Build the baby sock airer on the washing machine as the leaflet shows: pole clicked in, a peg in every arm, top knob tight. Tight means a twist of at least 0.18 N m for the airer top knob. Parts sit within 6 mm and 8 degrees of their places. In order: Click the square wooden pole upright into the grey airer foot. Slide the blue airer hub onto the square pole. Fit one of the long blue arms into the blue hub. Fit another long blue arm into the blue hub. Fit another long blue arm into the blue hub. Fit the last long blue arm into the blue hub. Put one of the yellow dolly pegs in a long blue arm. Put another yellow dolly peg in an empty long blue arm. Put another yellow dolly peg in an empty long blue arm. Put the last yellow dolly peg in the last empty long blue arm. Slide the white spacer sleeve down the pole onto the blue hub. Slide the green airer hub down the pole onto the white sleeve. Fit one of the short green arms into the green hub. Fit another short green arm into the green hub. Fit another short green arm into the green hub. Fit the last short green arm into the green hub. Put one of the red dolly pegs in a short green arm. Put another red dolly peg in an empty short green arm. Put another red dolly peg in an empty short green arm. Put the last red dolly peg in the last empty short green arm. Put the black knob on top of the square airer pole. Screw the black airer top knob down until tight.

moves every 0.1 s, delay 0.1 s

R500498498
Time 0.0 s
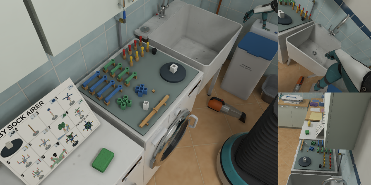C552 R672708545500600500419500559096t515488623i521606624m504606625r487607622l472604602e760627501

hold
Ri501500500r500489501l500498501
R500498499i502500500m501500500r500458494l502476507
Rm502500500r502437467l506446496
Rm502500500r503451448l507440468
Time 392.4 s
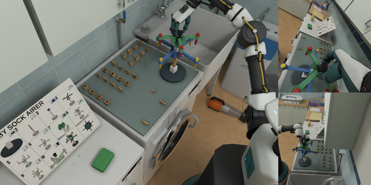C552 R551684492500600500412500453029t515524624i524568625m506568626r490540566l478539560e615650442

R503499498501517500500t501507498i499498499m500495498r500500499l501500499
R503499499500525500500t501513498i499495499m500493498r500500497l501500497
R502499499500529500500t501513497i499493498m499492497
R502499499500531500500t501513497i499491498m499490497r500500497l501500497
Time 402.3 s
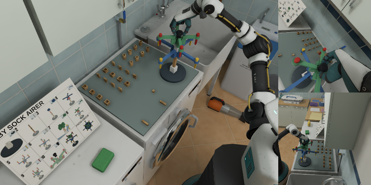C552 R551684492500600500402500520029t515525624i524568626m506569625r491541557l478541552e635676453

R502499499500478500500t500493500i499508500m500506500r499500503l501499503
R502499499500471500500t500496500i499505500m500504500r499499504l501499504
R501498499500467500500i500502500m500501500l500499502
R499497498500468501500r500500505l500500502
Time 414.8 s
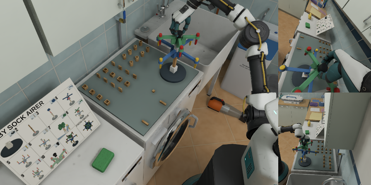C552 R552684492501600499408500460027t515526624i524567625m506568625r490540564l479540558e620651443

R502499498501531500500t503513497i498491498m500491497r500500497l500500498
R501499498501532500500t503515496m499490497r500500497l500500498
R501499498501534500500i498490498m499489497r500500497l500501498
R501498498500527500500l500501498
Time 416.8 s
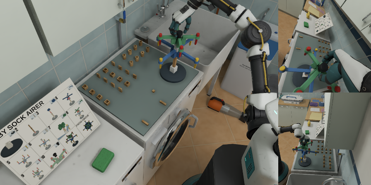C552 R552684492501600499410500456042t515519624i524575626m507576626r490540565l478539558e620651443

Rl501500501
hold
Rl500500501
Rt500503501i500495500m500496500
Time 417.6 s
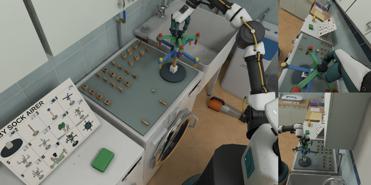C552 R551684492500600500413500450031t515523625i524569626m506569626r490540566l478539560e614650442

R502498498500502500500t500502499i500498499m500498499
R502499498500503500500t501509497i499495498m500496497r500500498l501500499
R502499498500504500500t501515496i498492498m500493497r500500497l501500497
R502498497500507500500t502518495i498491497m499491497r500500497
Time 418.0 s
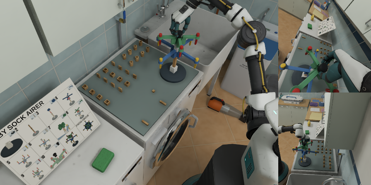C552 R551684492500600500412500453028t515525624i524567625m507568625r490540565l479539559e615650443

R503498498500515500500r500500497l501500497
R503499498500524500500r500500497
R503499498500529500500t502516496i499490498r500500497l500500498
R502499498500531500500r500500497l500500498
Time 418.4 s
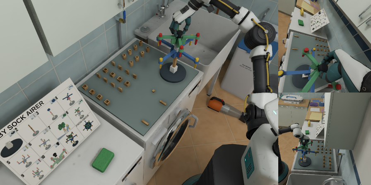C552 R552684492500600499403500476026t515526624i524567625m506568625r490540561l479539555e626654445

R501499498501532500500
R501499498501533500500r500501497l500501498
R501498498501524500500
R501498498500512500500
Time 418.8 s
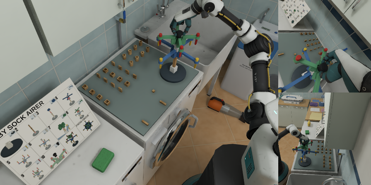C552 R551684492499600500402499519026t514526624i524567626m506568625r490541558l479540553e636674453

Rr499501499l500501499
hold
hold
R502498498500498499500t502510498i499494498m500495498
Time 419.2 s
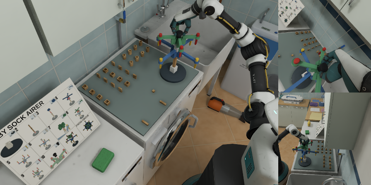C552 R551684492499600500403499524026t514526624i524567626m506567625r490542557l478541552e634679454

R501498498500495500500t500502500i500499500m500499500
R502498498500491500500t500498500i500502500m500502500
R502499498500486500500t500496500i500503500m500504500
R502499499500478499500t500493500i500508500m500507500r500499502l500499501
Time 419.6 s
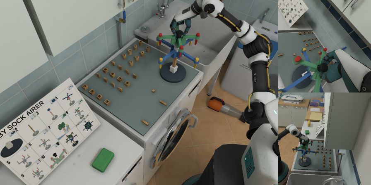C552 R552684492500600499401500516030t515524624i524569626m506570626r490542557l478541552e635675453

R501498499500471500500t500495500m500506500r500499504l500500503
R501497499500468501500i500504500l500499504
R500497498500469501500i499500500m501500500r500501504l500499502
R500498498500471501500r500501504l500500502
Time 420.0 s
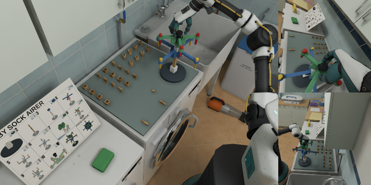C552 R552685492501600499403501477042t514519624i524576626m506576626r490541561l478540555e631658447

R499497498500474501500l501500502
R499498497500483501500r500500502
R500498497l500500502
Rr500499501l500500502
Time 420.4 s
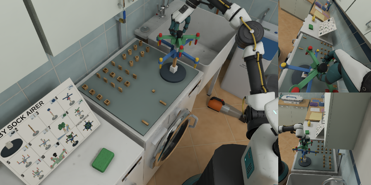C552 R551684492500600500414500449042t515519624i523575626m507575626r490541564l478540557e613650442

hold
Rt500501500i500497500m500498500r500499501l501499501
R501499497500501500500t500505500i500493500m500494500
R501499497501502500500
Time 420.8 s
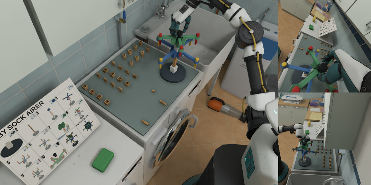C552 R551684492500600499414500449039t515519624i523573626m507574626r490540566l479539559e613650442

Rt500504500i500493499m500494499
R502499498500502500500t500504500i500493499m500494499
R502499498500502500500t500504500i500498500m500495500
R502499498500502500500t501504499i500498499m500499499
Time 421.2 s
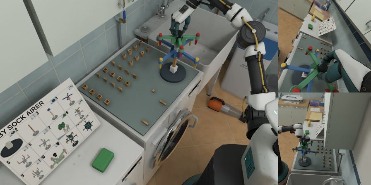C552 R551684492500600500413500452029t514524625i524567626m507567625r490540566l479539559e615650442

R503499498500503500500t501510497i499495498m499496498r500501498l500500498
R502499498500506500500t502516496i499491498m499493497r500500497
R502498498500513500500t502516496i499491498m500492497r500500497l501500497
R503499498500522500500i499490497m500491497r500500497
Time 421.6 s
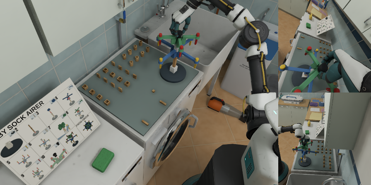C552 R551684492500600500410500457027t514526624i524567625m506568625r490540564l479539557e618650443

R503499498500529500500r500500497l501501498
R502499498501531500500r500500497l500500498
R502499498501532500500i498490498r500500497l500500498
R501499498501533500500
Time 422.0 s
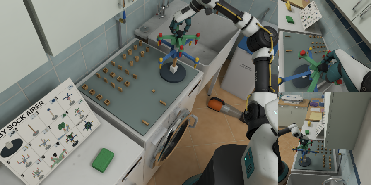C552 R552684492500600500400500495026t514526624i524567625m506568625r490540560l479540555e633661448

R501498498500526500500t504514497r500501497l500501498
R501498498500514500500
hold
R502498498t502516496r500501499l500501499
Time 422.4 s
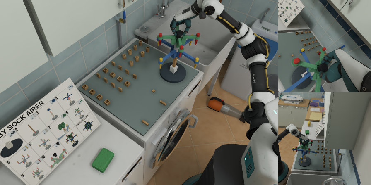C552 R551684492499600500403499524026t515526624i524567626m506567625r490541557l478540552e635679454

hold
hold
R502498498500498500500t502511497i499493498m500494498
R502498498500495500500t501503499i500498499m500498499
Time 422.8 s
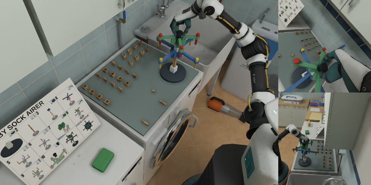C552 R551684492500600500403500524026t515526624i524567626m506567625r490542557l478541551e635679454

R502498498500491500500t500499500i500501500m500501500
R502499498500486499500t500497500i500503500m500503500
R502499499500478499500t499495500i500506500m500505500r500500501l500500501
R502499499500470500500t500494500i500507500m500506500r500498503l500500503
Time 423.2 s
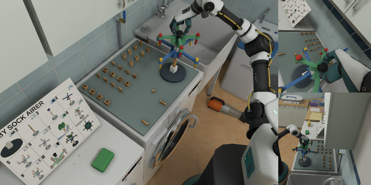C552 R552685492501600500400501510032t515524624i524570626m506571625r490542557l478541551e636672452

R501497499500466501500i499506500m500505500r500499506l500499503
R500497498500467501500i500502500m500502500r500499504
R499497498500470501500i500499500r500500503l501498504
R499497498500475501500m500499500r500500502
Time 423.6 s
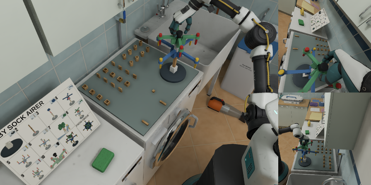C552 R552684492501600499406501466043t515519624i524576626m506576625r490540562l478540555e626654445

R499497497501485501500r500500502
Rr500500502l500500502
Rr500500502
R503499498
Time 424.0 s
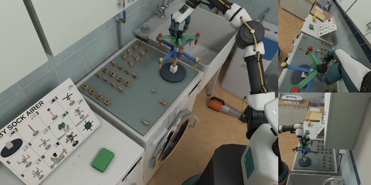C552 R551684492500600500414500449042t515518624i524575626m506575625r490540565l479539559e614650442

Rt500503501i500495500m500496500r500500501
Rt500504501i500494500m500495500
R501499498499501500500t500505500i500493500m500495500
R502499498499502500500t500506500i500493500m500495500
